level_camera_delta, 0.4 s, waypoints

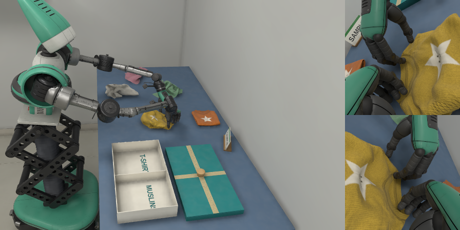R 49 969 1487, 0 100 0, 20 0 98, 41, tips 15 19 124, 21 75 125, 4 75 126, -13 76 121, -28 78 109. L 12 971 1607, -1 100 0, -65 -1 76, 41, tips 15 -19 125, 21 -75 125, 4 -75 125, -12 -75 122, -28 -78 109. Base. Camera 990, 4 52 85, 100 -7 0

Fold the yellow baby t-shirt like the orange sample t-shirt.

R500504500t500500500m500500500l500500500 L500504500500500500499i500500500m500500500r500500500
